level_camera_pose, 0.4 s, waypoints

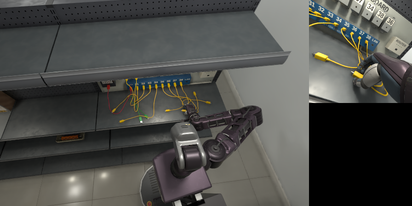R 196 934 481, -23 91 34, 8 -33 94, 23, tips 13 22 104, 18 57 105, 4 58 105, -10 58 102, -23 60 91. Base. Camera 2001, -1 87 50, 100 1 0
R549733370477591534508467594023t500500500i500500500m500500500r500500500l500500500 B500500500

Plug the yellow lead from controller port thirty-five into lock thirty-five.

R549734371477591534508467594015t499503500i500496500m500495500r500495500l500495500
